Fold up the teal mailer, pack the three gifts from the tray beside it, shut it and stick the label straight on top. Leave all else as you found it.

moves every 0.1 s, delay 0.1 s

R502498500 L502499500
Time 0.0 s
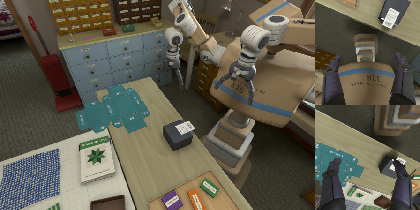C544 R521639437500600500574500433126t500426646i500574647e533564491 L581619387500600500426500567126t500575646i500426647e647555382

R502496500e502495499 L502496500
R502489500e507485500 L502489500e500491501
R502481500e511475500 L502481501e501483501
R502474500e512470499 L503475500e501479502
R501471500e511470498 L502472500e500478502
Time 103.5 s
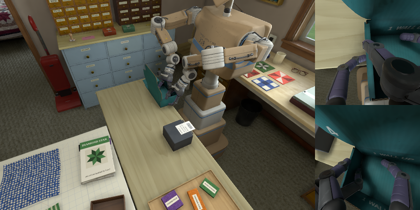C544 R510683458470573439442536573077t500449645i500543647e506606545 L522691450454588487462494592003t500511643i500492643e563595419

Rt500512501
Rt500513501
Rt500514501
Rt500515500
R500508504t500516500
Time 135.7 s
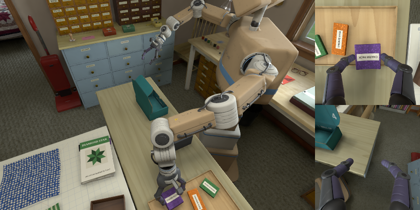C544 R486660529443567453436500576070t500457646i500543647e577590580 L514675310512594469408498460062t500540646i500462647e557592340

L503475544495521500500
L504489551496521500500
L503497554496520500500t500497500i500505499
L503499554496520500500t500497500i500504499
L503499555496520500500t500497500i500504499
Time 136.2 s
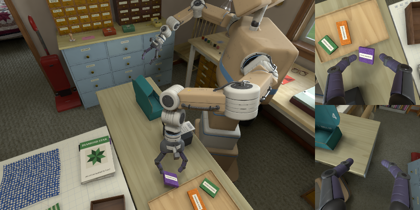C544 R486660529443567453436500577070t500457646i500543647e576590580 L515667334496591459400494496054t500537645i500466646e559582341

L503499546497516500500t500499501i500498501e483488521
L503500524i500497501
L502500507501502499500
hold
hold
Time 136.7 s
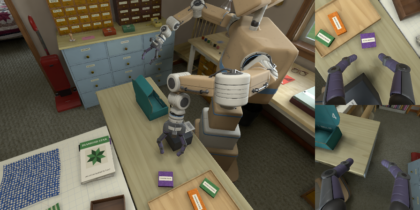C544 R486660529443567453436500577070t500457646i500543647e576590580 L516667348488590457401494515053t500535646i500466647e556578346

hold
L498509491496498499500t500502500i500498500
L495519480492496499500t500514500i500486500
L493524476490496498500t500520500i500480500
L493524476490496498500
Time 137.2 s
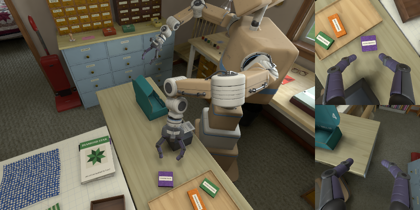C544 R486660529443567453436500577070t500457646i500543647e576590580 L514672342491587451401497511067t500543647i500459647e551583350

L494525476490496499500
L495522478491496500500
L497513486494497500500
hold
hold
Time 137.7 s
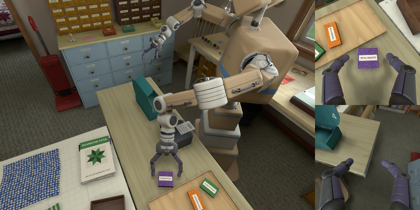C544 R486660529443567453436499577070t500457646i500543647e576590580 L510683332497579438400500505093t500555646i500446647e545591356

hold
hold
hold
L501499499
L500499499
hold
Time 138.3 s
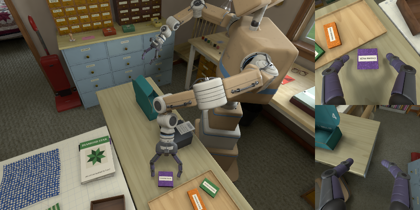C544 R486660529443567453436500577070t500457646i500543647e576590580 L510683331497579438400500505093t500555646i500446647e545591356

hold
hold
L501509500
L500518500
L500518500
L501511500e498512502
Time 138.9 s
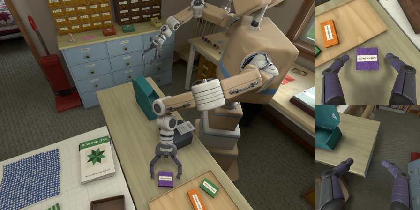C544 R486660529443567453436500577070t500457646i500543647e576590580 L510688331497579438400500505094t500555646i500446647e544595357

L502507500e499511500
L502506500
hold
hold
hold
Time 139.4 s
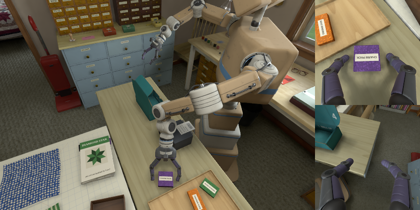C544 R486660529443567453436500577070t500457646i500543647e576590580 L510692331497579438400500505094t500555646i500445647e544598357

Lt500493500i500506500
Lt500487500i500512500
hold
Li500512500
Li500512500
Lt500497500i500505500
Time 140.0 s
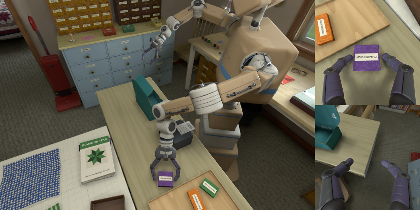C544 R487660529443567453436500577070t500457646i500543647e576590580 L510692332497579438400500505071t500544646i500456647e544598357

Lt500495500i500505500
Lt500497500i500505500
Lt500496500
Lt500500499i500501500
Lt500497499i500504499
hold
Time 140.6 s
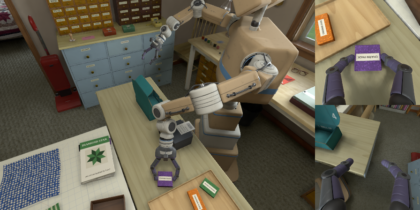C544 R486660529443567453436500577070t500457646i500543647e576590580 L510692331497579438400500505064t500541646i500460647e544598357

hold
Lt500497500i500505500
hold
hold
L501491500
L501481500500501500500
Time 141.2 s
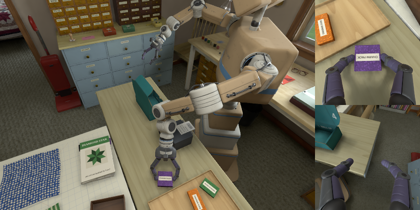C544 R486660529443567453436500577070t500457646i500543647e576590580 L510691331497579438400500505063t500540646i500461646e544598357

L500466502500504500500
L500454506500507500500
L501452516500510500500
L502458527500513500500
L504471539499516500500
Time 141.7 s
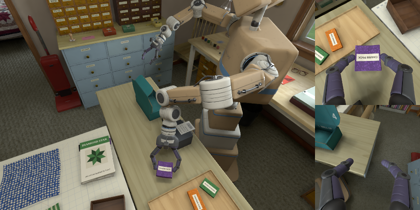C544 R487660529443567453436500577070t500457646i500543647e576590580 L509670338487579440402499520062t500540646i500462646e549583352

L506486548499518500500e491477525
L506495552500518499500e487480534
L506498552500517499500e486481541
L507499552500517500500e487485544
L508499552500517500500e488491541
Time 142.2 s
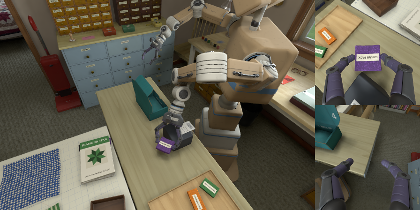C544 R486660529443567453436500577070t500457646i500543647e576590580 L512667365468578446414500551062t500540646i500462646e544572370

L508499553500518499500e490494541
L507500553501518499500e494491546
L506500552501517500500e497492546
L506498552500517500500e498496541
L505499552500518500500e500500538
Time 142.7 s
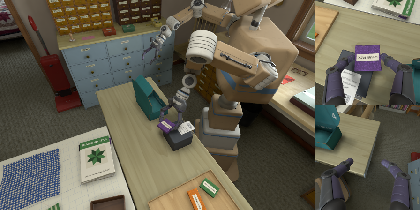C544 R487660529443567453436500577070t500457646i500543647e576590580 L515667393453578459434500575062t500540646i500462646e541569394

L503500551500518500500e504497539
L497501549501515500500e507496537
L490502549501513500500e505500530
L482504547501511500500e502507523
L477506544501508500500e497515516
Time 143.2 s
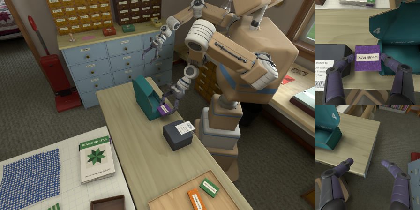C544 R487660529443567453436500577070t500457646i500543647e576590580 L511669420444578473456500590062t500540646i500462646e544569412

L473506542501507500500e496518514
L472506541500507500500e498518516
L472505542500508501500e497522515
L474504538501507501500e497522512
L484502522e498515507
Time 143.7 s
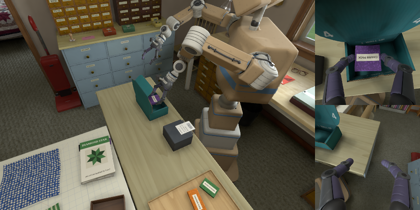C544 R487660529443567453436500577070t500457646i500543647e576590580 L497672444442578480468501595062t500540646i500462646e543579421

L494501507
hold
hold
hold
hold
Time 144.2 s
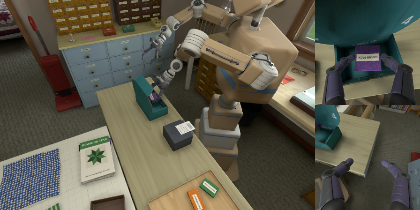C544 R487660529443567453436500577070t500457646i500543647e576590580 L495673446441578481469500595062t500540646i500462646e543580422

L500498498
L500498497
hold
L501499498
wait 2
L500510498e496513499
L499521498e493524498
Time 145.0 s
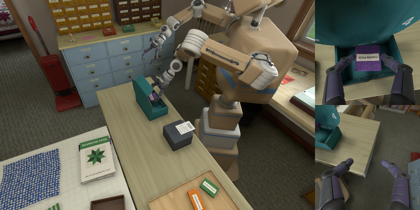C544 R487660529443567453436500577070t500457646i500543647e576590580 L495673445441578481469500595062t500540646i500462646e542582421

L498526498500501500500e493528498
L499524498e495525498
L500522498500501500500e495526497
L501518498
L501516498501501500500
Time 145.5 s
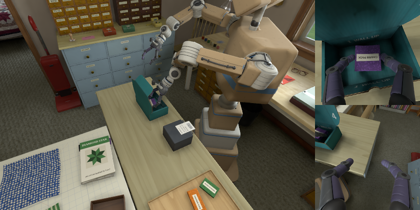C544 R486660529443567453436500577070t500457646i500543647e576589580 L494686445441579481470501595062t500540646i500462646e539595420

L501512499e498513498
L501506499e498510498
hold
hold
hold
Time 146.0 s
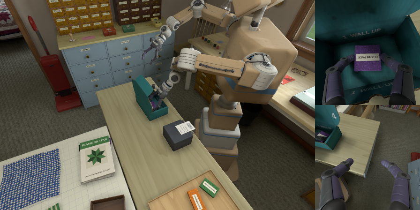C544 R487660529443567453436500577070t500457646i500543647e577590580 L494691445441579482471500596063t500540646i500461646e539598419

hold
hold
hold
L502499499
hold
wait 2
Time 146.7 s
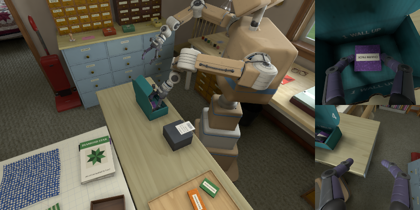C544 R487660529443567453436500577070t500457646i500543647e577590580 L494691445441579482471500596063t500540646i500461646e539598420

Rt500511500i500488500 L501498499t500499500i500502500
L501494499t500499500i500501500
Rt500512500i500488500 L503478499t500502500i500498500
Rt500503499i500496499 L505462499499500501500t500504500i500496500
Rt500512497i500483496 L510457492499501501500t500511500i500488500
Rt500504499i500494499 L515461482500502500500t500516500i500482500e502461484
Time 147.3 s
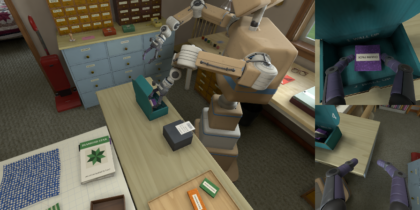C544 R486660529443567452436500576046t500469646i500531646e577590580 L495680445440578482471500596068t500543646i500459647e539589417

Rt500513497i500482495 L522471467500505500500t500513500i500486500e501462473
Rt500497502i500504502 L527481456500507499500
L530486452500508499500t500502500
Rt500494502 L531487451500508499500e504477460
Ri500505501 L531487451499508499500e509475464
